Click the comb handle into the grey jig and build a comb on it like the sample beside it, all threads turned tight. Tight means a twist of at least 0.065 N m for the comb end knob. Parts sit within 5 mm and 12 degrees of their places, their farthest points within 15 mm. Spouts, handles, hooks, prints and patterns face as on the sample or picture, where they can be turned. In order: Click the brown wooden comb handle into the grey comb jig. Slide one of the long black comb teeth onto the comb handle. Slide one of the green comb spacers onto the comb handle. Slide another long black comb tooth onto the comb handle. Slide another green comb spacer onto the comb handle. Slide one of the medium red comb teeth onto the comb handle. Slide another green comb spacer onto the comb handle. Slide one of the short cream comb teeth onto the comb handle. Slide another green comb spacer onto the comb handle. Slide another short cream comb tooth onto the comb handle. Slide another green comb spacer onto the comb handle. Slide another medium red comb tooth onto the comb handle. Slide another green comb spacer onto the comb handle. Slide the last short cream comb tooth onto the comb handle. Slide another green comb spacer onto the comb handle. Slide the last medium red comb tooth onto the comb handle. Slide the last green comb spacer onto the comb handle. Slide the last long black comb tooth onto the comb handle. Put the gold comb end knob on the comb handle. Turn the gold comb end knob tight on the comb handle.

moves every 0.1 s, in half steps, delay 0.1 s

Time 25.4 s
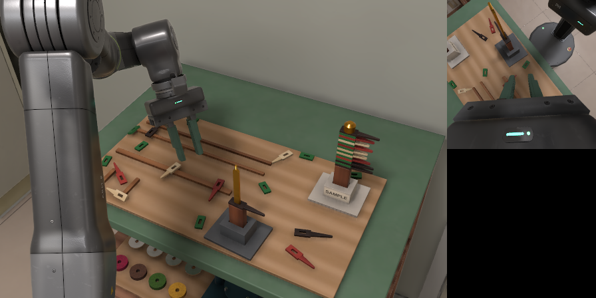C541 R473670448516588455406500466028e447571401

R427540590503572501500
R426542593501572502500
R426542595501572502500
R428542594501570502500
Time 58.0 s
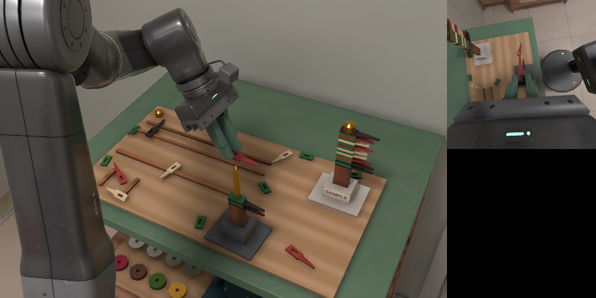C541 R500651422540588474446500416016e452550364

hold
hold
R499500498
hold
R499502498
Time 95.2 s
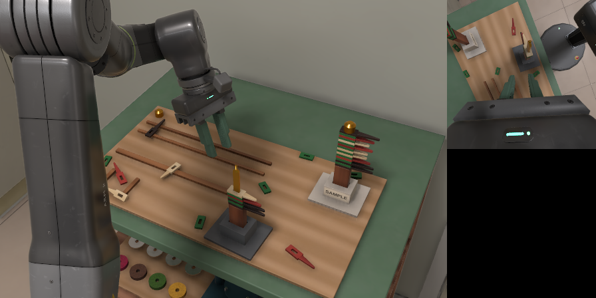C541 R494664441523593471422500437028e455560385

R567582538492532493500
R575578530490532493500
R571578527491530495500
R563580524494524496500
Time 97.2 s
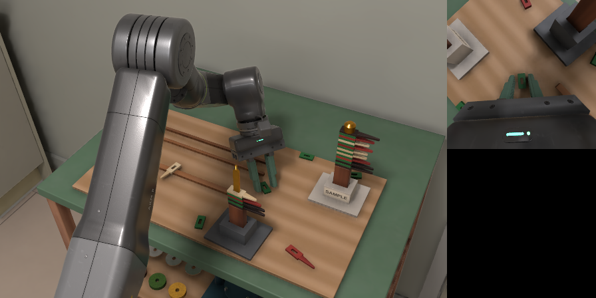C541 R516701452517588457407500463028e472590415

hold
hold
hold
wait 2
R497468493500498500500
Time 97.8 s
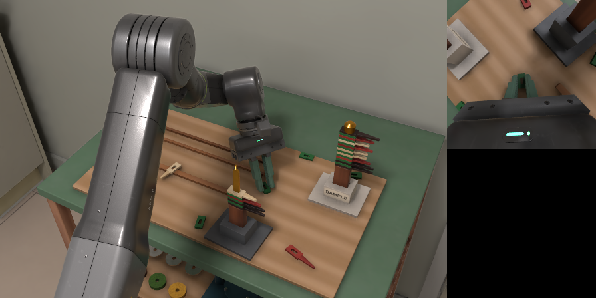C541 R516701452517588456407500463015e472590415

R493434484500494500500
R485406467500482500500
R481394454500468500500
R476390447500462500500
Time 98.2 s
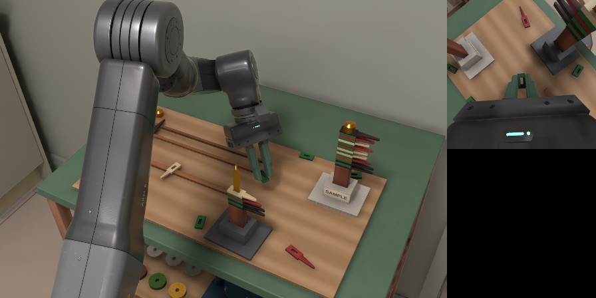C541 R514683446523589460413500450015e467575404

R475392445499460498500
R475392445497458499500
R472396442498458501500
R470408439500462500500
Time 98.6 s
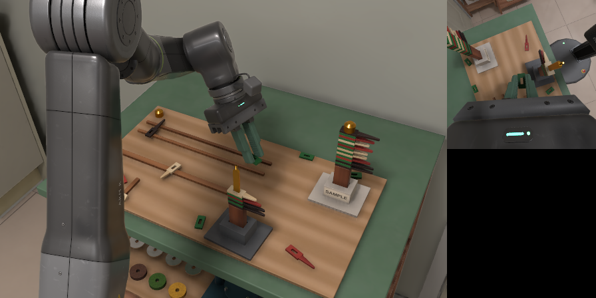C541 R507657432536588470436500423015e458558381

R469426437500470500500
R472466442498482501500
R477502453498492501500
R486512473
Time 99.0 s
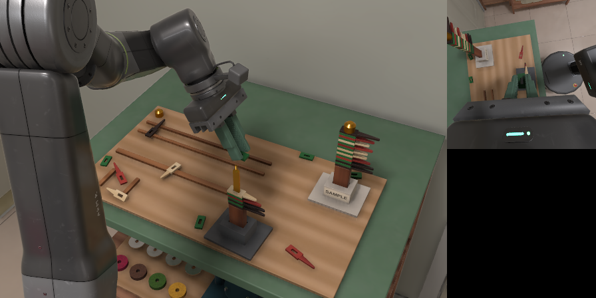C541 R502651421539588474446500416015e453550364

R496504491
hold
hold
hold
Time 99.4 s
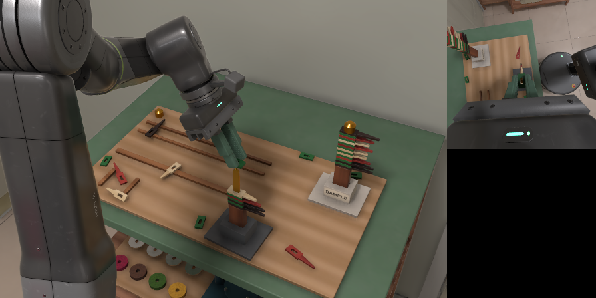C541 R501651420539588474446499416015e453550363

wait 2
R499502498
R499506498
R502508499
R502508499
R499508498
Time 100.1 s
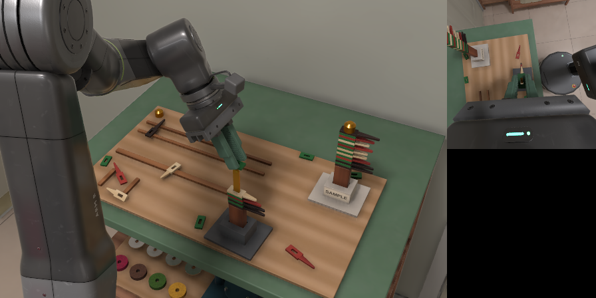C541 R502653421539588474446499416015e453550364

R499508498
R499508498
R499508498
R499508498
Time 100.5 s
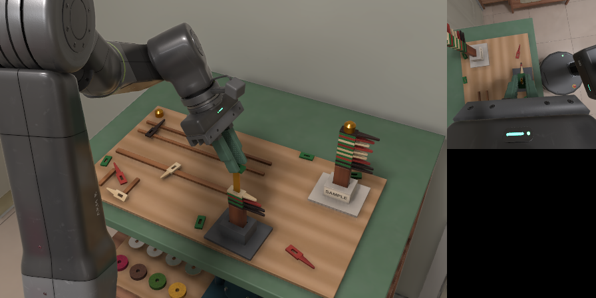C541 R501655420539588474446499416015e453551365

R499508498
R499508498
R499506498
hold
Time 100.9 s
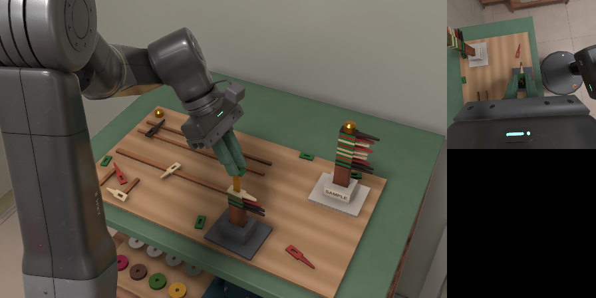C541 R501657420539588474446499416015e453551366

hold
hold
R501528497
R501556497
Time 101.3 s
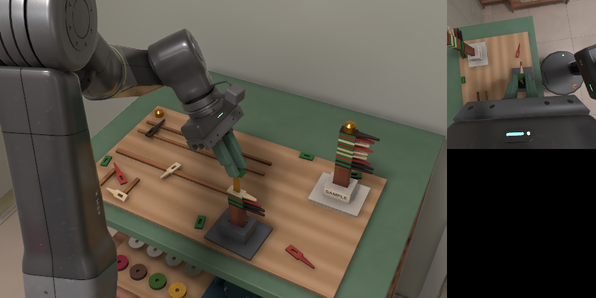C541 R501659420539588474446500416015e453552368

R500556500
R499542498500500500510
R499520498
hold
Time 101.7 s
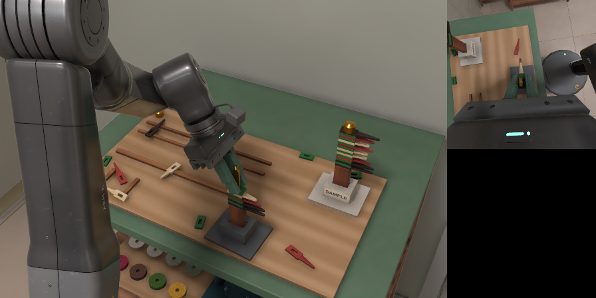C541 R501669420539588474446499416025e454554374

R499498498
hold
hold
R489472505
R475444513502500499500
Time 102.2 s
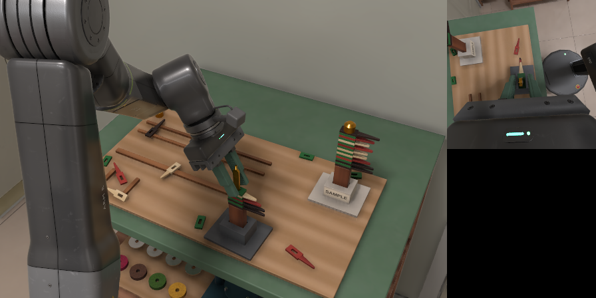C541 R501667421539588474446499416025e454553373

R453430528505500498500
R432434539506500495500
R415476540512500492500
R405524538517502490500
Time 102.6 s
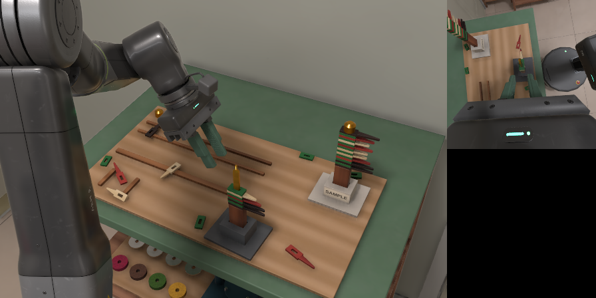C541 R487655429543588480446507416025e447551367

R403552537518502487500
R405560536520502486500
R406562534521502488500
R405560532521500488500
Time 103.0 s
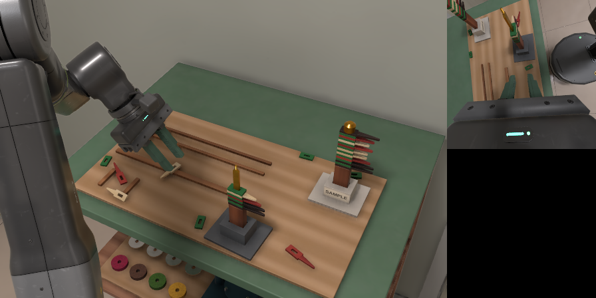C541 R465667437551585492446524419025e437555375

R405560532521500488500
R406562534519502489500
R410566534517502490500
R418568528516500491500
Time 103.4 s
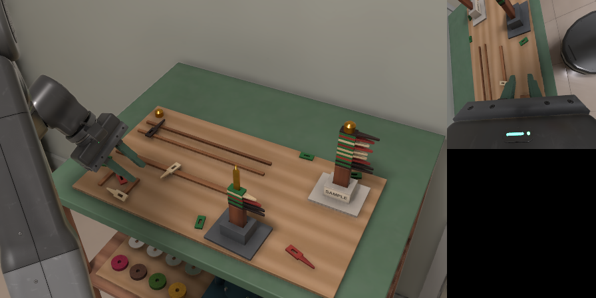C541 R444681445560580503449541424025e422564386

R443562519509500496500
R469550509504500500500
R490528502
hold
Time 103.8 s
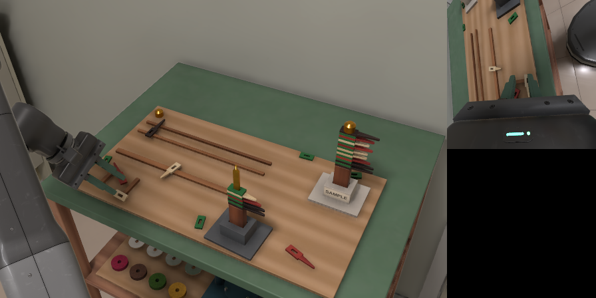C541 R436692448562579507450546427025e413572393

hold
hold
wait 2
R504500498
hold
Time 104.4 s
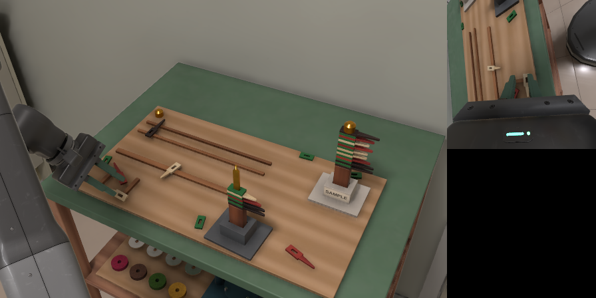C541 R436692448561579507450545426025e414571393

hold
R501498497
hold
R501500497
R501514497500502500500
R501528497500506500500
R502530499
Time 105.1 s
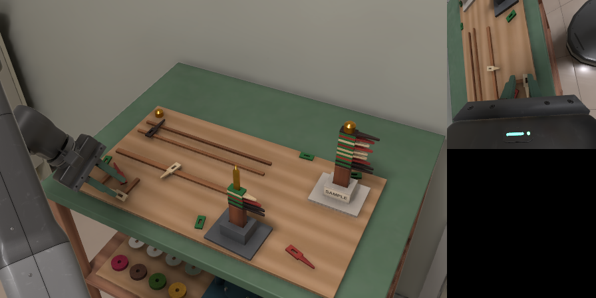C541 R436695448561579506449545427025e413574395

R502524499
R501512497
R501502497
hold
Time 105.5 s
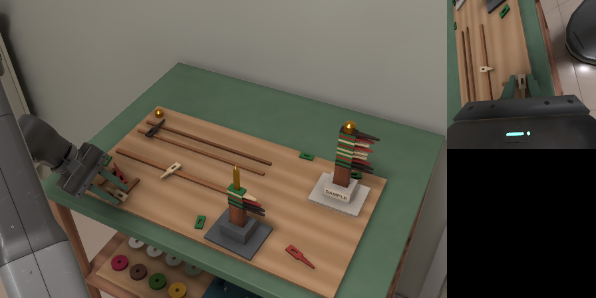C541 R436699448561579505448545428025e412576397

R501498497500500500475
hold
hold
hold
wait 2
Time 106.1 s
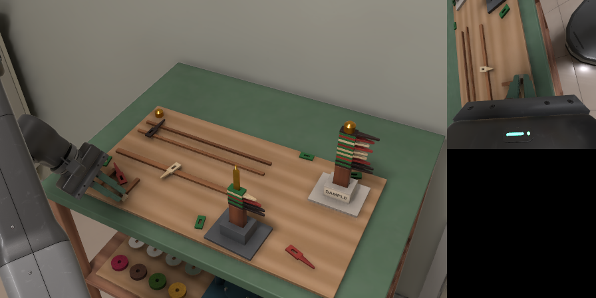C541 R436699448561579505448545428000e412576397

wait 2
R502500499500500500527
hold
R501498497
hold
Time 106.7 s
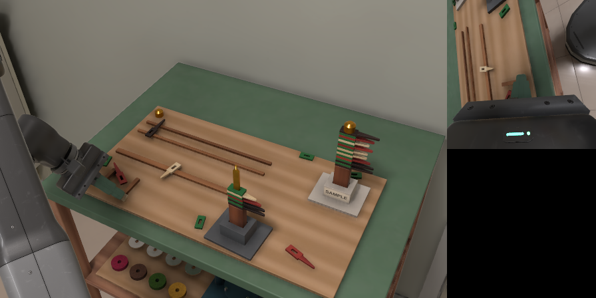C541 R436699448562579505448545428010e412576397

hold
hold
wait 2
R502484499
R502468499
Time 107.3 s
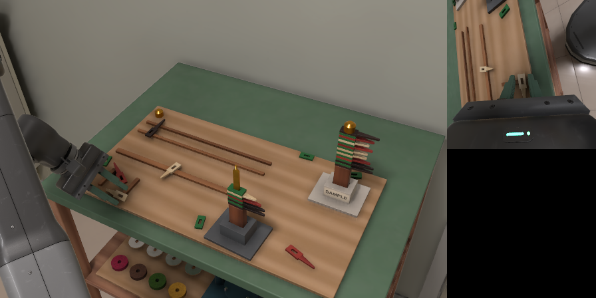C541 R436699448562579505448545428027e412575397

R501466497
R501472497
R501482497
hold
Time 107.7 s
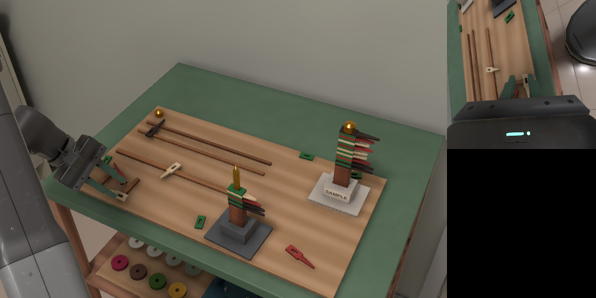C541 R436692448561579505448545428027e414572393

hold
hold
R502516499500492500500
R502532499500486500500
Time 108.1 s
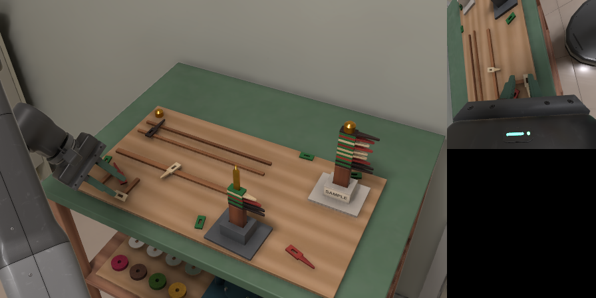C541 R436693448561579506450545426027e413572394

R500532500500490500500
R501524497
R501514497
hold
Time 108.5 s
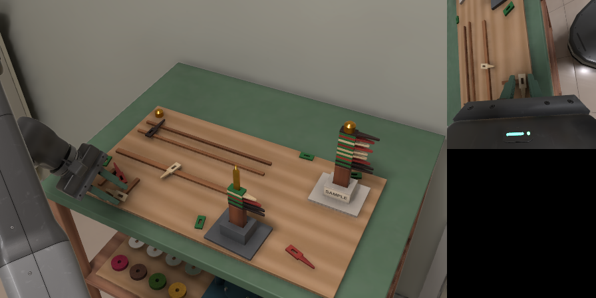C541 R436699448561579509453545424027e412575397

R502500499501500502473
hold
hold
hold
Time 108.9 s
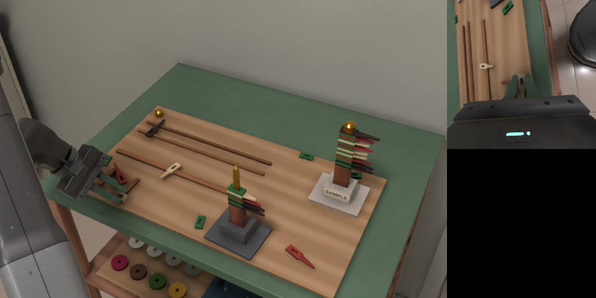C541 R436699448561579509453545424000e412575397

hold
hold
R501498497500500500527
hold
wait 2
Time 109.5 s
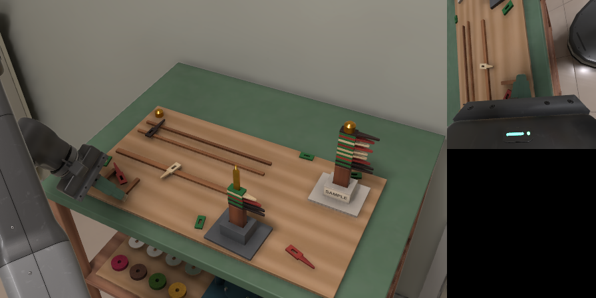C541 R436699448561579509453545424012e412575397

hold
hold
hold
hold
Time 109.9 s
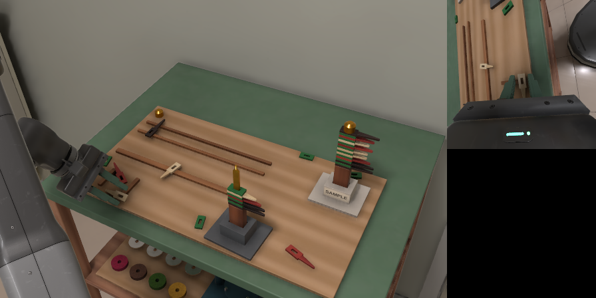C541 R436699448561579509453545424027e412575397

R500484500
R500470500
R501466497
R503472497
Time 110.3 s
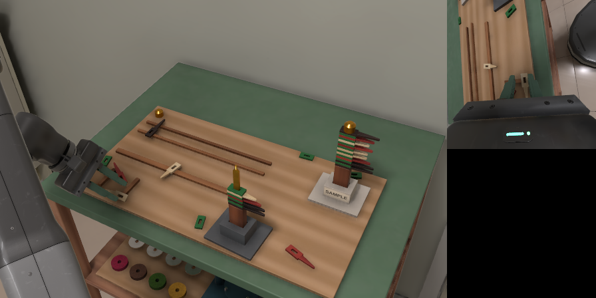C541 R436694448561579509453545424027e413572394

R501482497
hold
hold
hold
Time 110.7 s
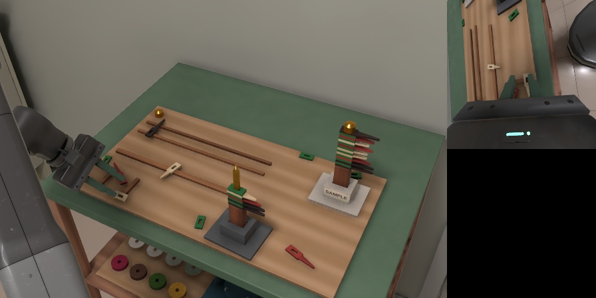C541 R436692448561579509453545424027e414571392

R504516498502496499500
R504530498502492499500
R503532497500494500500
R503524497
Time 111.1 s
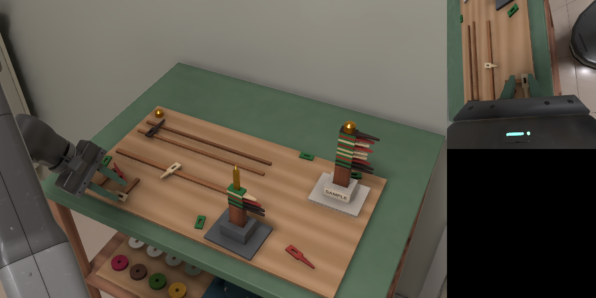C541 R436697448561579511456545423027e413573395

R504512498
R501504497
R501500497500500500473
hold
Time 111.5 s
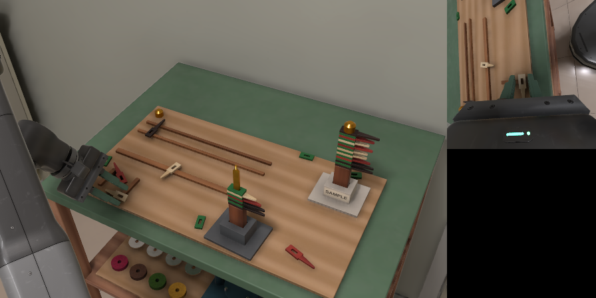C541 R436699448561579511456545423027e412574396

hold
hold
hold
hold
